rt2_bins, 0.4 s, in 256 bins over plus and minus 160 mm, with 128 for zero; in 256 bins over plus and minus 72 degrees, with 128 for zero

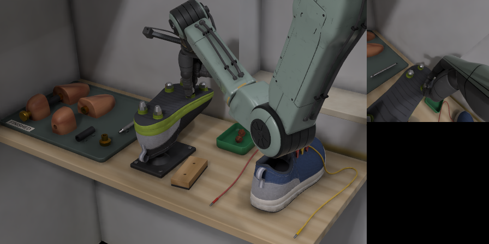R 563 -319 975, 12 3 -99, 20 -98 -1, 3, tips 18 40 148, 22 71 150, 8 53 78, -13 50 69. Camera -183 850 1647, 48 -73 -49, -85 -53 -4

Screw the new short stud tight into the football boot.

0 128 129 129 128 124 69 255 128 128 128 128 128 128 128 128 127 128 129 127
